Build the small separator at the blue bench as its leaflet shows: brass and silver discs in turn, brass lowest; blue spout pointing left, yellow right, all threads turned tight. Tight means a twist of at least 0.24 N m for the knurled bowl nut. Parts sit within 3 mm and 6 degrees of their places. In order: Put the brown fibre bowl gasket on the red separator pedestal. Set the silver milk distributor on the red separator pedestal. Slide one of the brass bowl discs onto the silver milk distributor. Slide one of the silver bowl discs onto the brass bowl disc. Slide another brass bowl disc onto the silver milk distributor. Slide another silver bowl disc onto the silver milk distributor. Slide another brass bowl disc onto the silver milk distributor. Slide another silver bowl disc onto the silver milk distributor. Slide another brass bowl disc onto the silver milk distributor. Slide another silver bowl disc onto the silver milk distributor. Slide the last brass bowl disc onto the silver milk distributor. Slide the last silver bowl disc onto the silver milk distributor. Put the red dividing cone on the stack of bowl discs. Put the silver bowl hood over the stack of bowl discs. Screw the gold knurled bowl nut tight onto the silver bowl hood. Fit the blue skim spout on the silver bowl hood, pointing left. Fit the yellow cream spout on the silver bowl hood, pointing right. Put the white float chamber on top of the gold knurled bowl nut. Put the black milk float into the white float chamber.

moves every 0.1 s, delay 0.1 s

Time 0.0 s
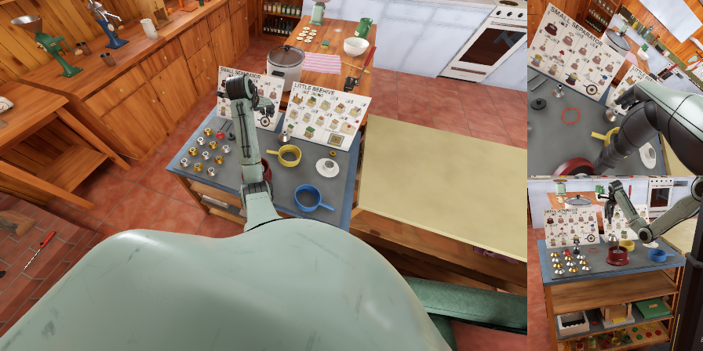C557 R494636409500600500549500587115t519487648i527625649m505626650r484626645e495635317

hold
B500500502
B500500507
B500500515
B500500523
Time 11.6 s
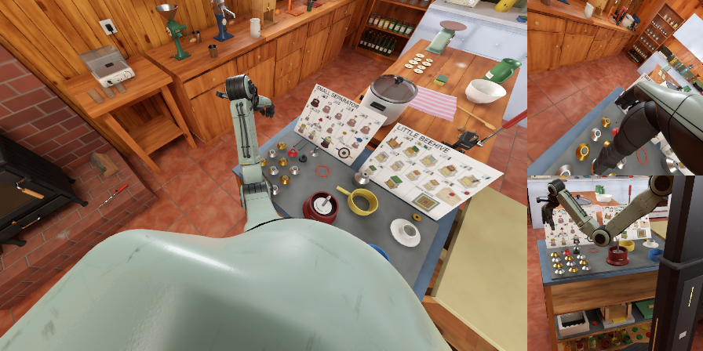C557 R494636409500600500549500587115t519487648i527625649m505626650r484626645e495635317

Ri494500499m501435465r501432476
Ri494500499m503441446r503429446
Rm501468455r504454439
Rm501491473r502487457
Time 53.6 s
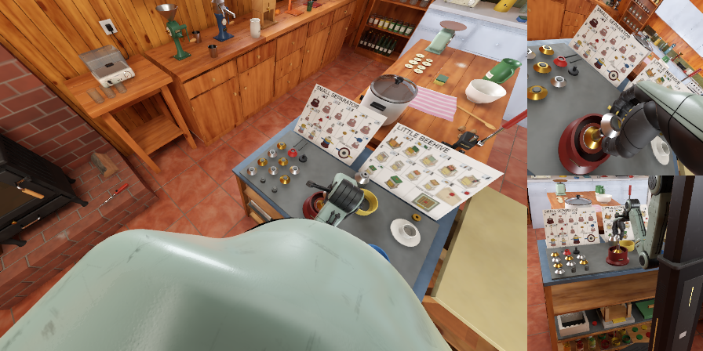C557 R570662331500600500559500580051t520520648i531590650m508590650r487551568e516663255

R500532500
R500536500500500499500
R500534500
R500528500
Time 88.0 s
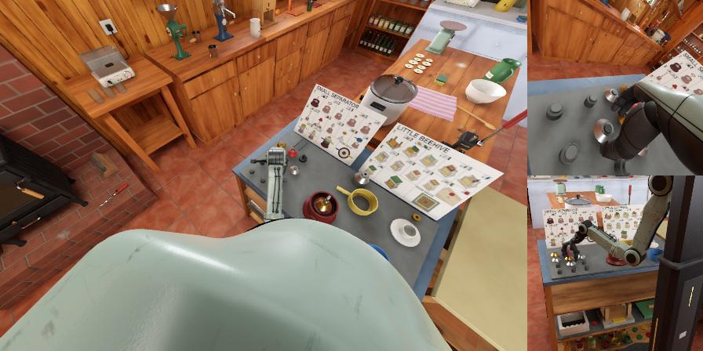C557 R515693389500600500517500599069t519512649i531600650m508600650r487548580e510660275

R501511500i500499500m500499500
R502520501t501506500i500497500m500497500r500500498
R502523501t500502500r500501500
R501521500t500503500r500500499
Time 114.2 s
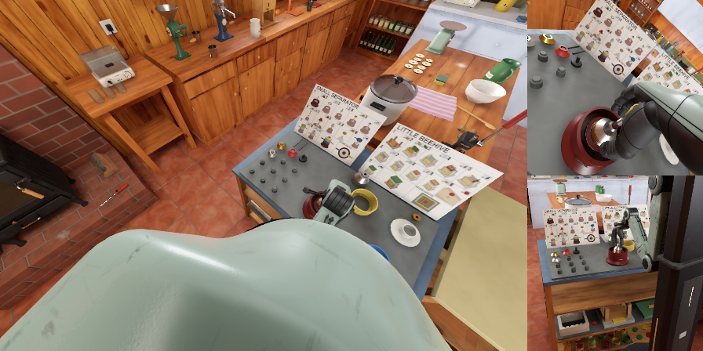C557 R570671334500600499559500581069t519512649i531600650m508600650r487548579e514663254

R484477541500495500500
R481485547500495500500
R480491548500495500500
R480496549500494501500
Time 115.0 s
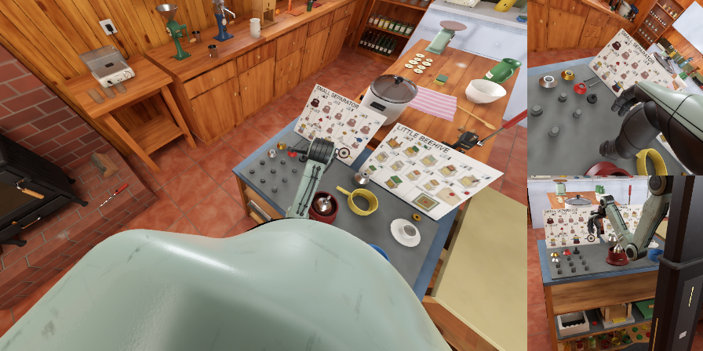C557 R553661373500600498545502589069t519512649i531600650m508600650r487548579e521656284

R480503549502495500500
R480505548502494500500
R481507548501494500500
R481510548501495500500
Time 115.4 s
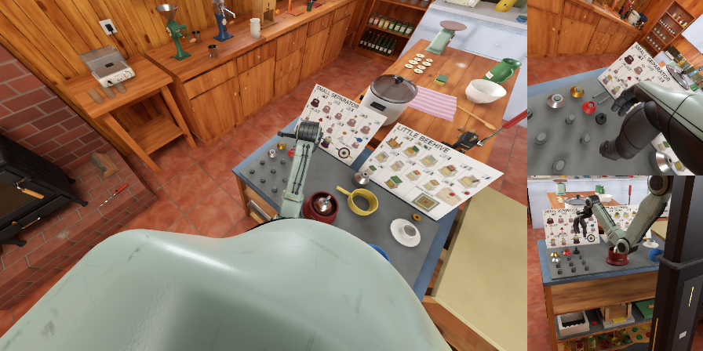C557 R544663395500600498538501593069t519512649i531600650m508600650r487548579e520650297

R481512548502495500500
R481515547502495500500
R482519545502495501500
R484526542502495501500
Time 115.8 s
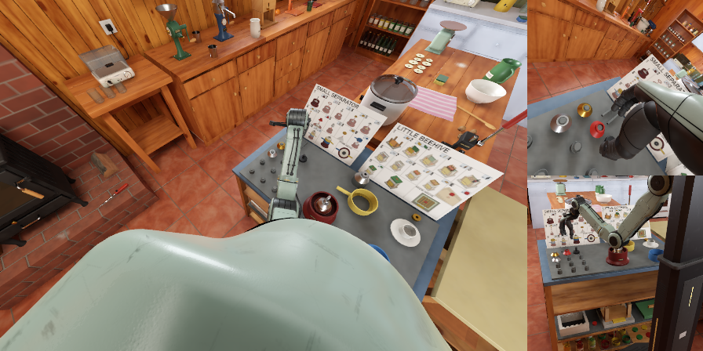C557 R535668416500600498530502595069t519512649i531600650m508600650r487548579e518642310

R486532539502495500500
R488538531
R491541522502498500500
R495538513
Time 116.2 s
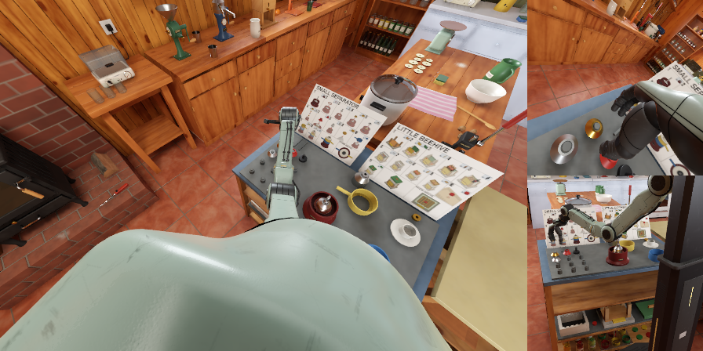C557 R529683432500600498525502597069t519512649i531600650m508600650r487548579e517635318

R499530505502499500500
R501517500
hold
hold
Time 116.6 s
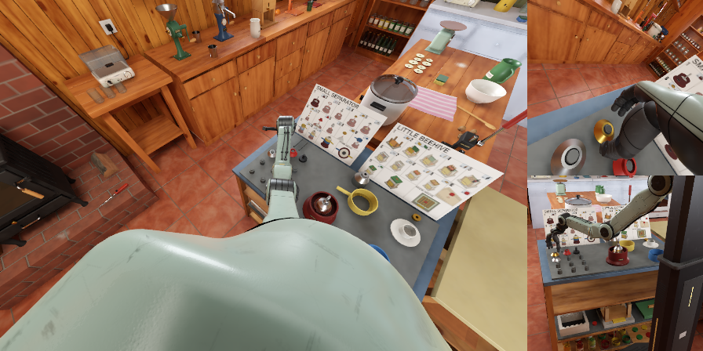C557 R528693434500600499523501597069t519512649i531600650m508600650r487548579e516635318

hold
R502511501t500502500i500498500m500498500
R503521501t500501500i500499500m500499500
R502524500t500505500i500497500m500497499r500500499
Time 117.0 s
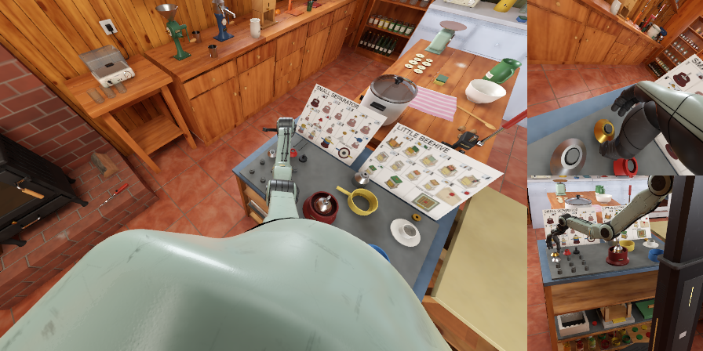C557 R528695434500600500523500597069t519512649i531600650m508600650r487548579e517635318

R500521500t500502500m500498500r500500501
R500512500t500503500m500498500r500501500
R500503500t500500499r500500501
Rt500500499
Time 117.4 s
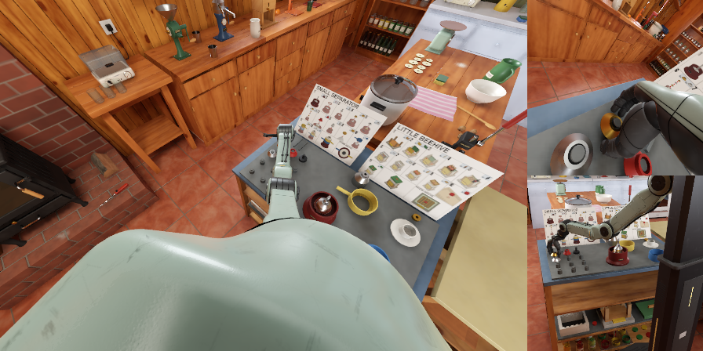C557 R529704434500600500523500597062t520515649i531597650m508597650r487549579e517634319

Rt500499500
Rt500502501i500498500m500498500
Rt500505501i500495500m500495500
Rt500505500i500495500m500495500
Rt500504500i500495500m500495500
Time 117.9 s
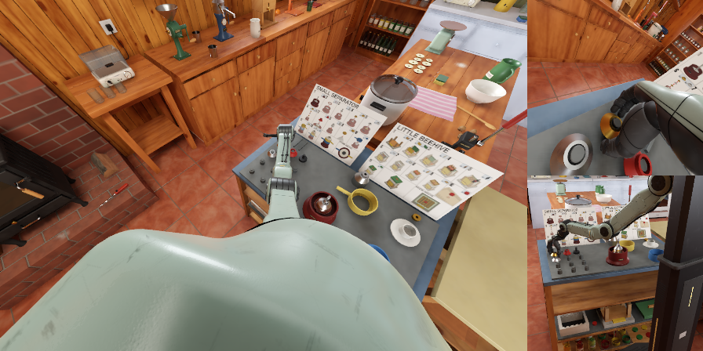C557 R529704434500600500523500597057t520518649i531594650m508594650r487548580e517634319

Rt500504500i500495500m500495500
Rt500499500i500499500m500495500
Rt500502500i500499500m500499500
Rt500507499i500498500m500499499r500500498
R500498500t500511498i499496499m500498498r500500496
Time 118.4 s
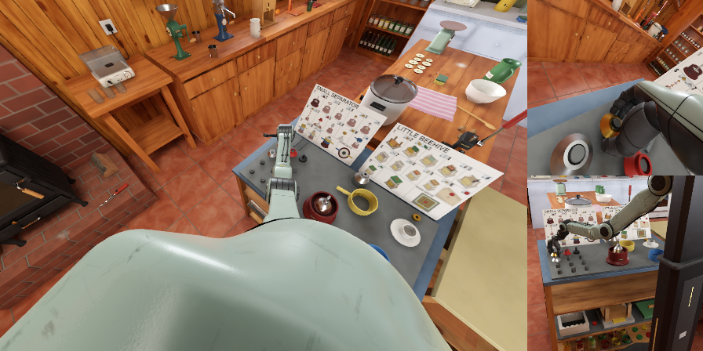C557 R529704434500600500523500597053t520518649i531591650m508590650r487548580e517634319

R500488499m500497499
R501475498t500509499i499494499m500494499r500500496
R503465494500501500500r500500497
R505459488500502500500r500500497
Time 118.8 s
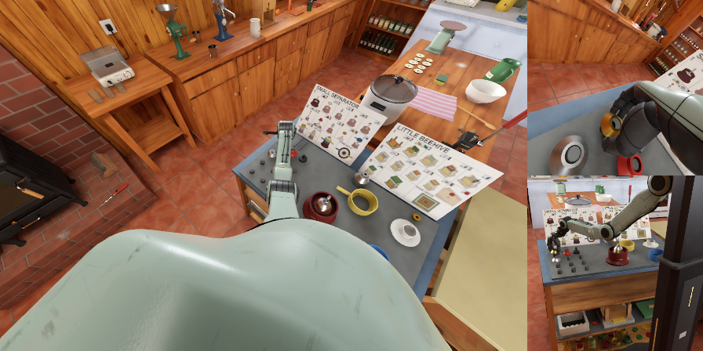C557 R529694433500600500524500597051t519520649i531590650m508590650r487548575e517636317

R508460480500502500500t501510499m500496499r500500497
R511464473499503500500
R514469466499504500500r500501497
R517473460499504500500
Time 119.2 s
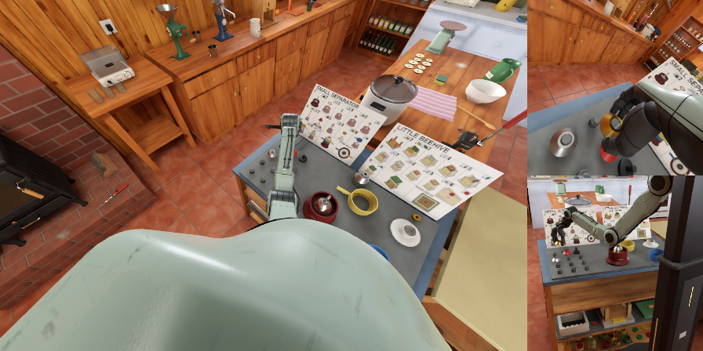C557 R534678422500600501528499596051t520520649i531590650m508590650r487548571e518643308

R518477455499505500500r500501497
R519480453499505500500
R520484452498505500500r500501498
R521487451498506500500
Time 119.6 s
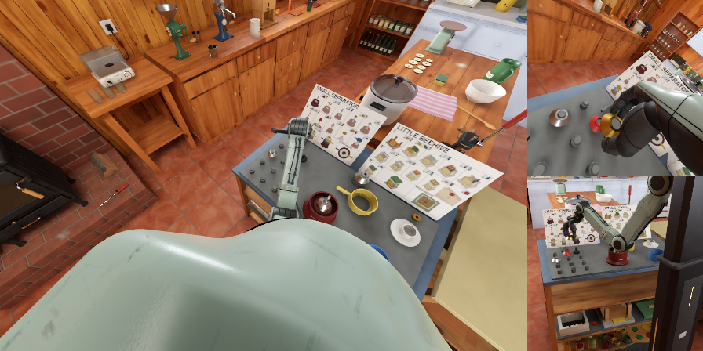C557 R542669401500600502535498594051t520520649i531590650m508590650r487550568e519651296

R520489451498506501500
R520491451498505501500r500502499
R521493450499506500500
R521494450499506500500
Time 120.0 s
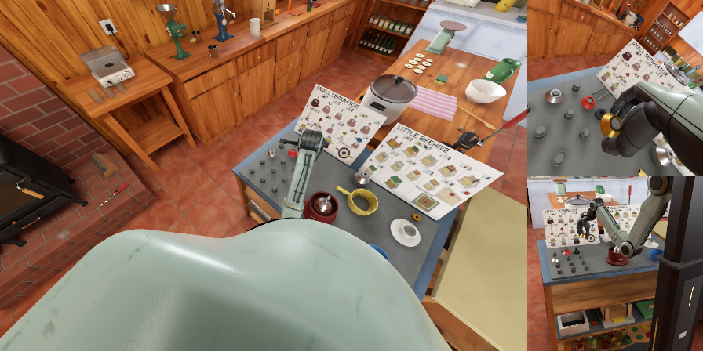C557 R551664380500600502544499590051t520520649i531590650m508590650r487552567e520657282

R521495450498506500500
R521497449498506500500
R520498449499505500500
R521498449499505500500
